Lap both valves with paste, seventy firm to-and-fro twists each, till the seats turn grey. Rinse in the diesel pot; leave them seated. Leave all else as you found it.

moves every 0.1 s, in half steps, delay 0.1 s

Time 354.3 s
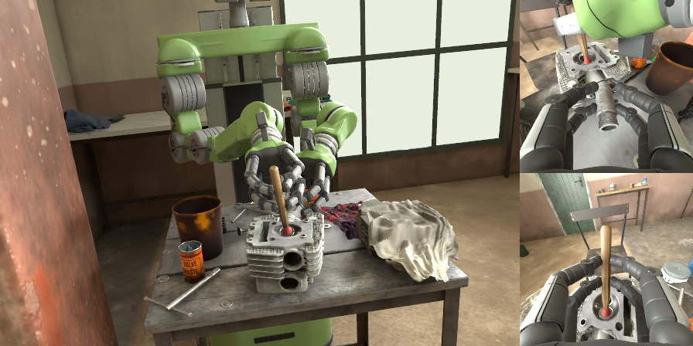C517 R503556404507533406401509496007t518488646i518512646m482511645r482488645e457559525 L510574437451550429418500557022t519519647i518481647m482480647r482520647e536575551

R496504501500502502500
hold
hold
hold
hold
R494506501501486496500
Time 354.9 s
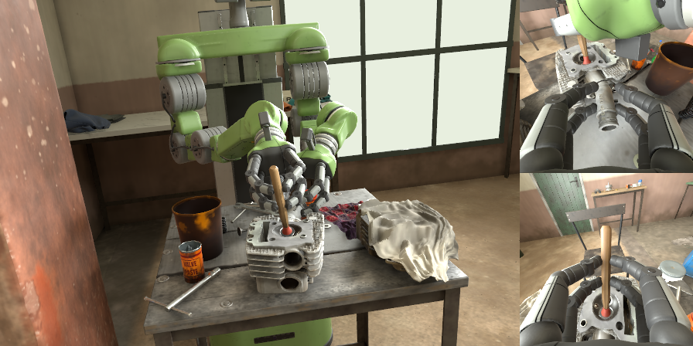C517 R503556404506533406400509497007t518488646i518512646m482511645r482488645e458559524 L510574437451550429418500557022t519519647i518481647m482480646r482520647e536575551

R492506501499470490500
R490506501498464488500
R490506501498462488500
R490506501498462486500
R490506501500462486500
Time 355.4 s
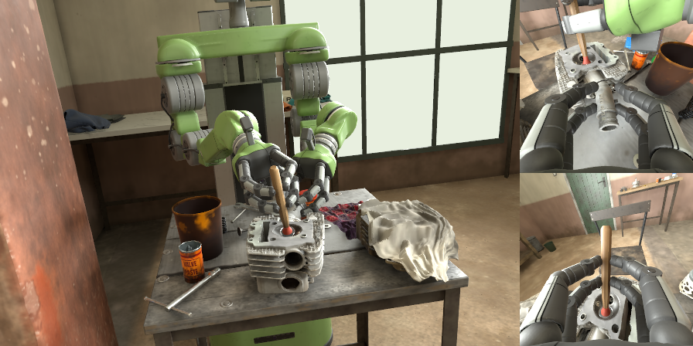C517 R503556404535529411407519470007t518488646i518512646m482511645r482487645e451560527 L510574437451550429418500557022t519519647i518481647m482480646r482520647e536575551

R492506501500462488500
R492506501498462488500
R492506501498460486500
R492506501498460486500
R492506501498462488500
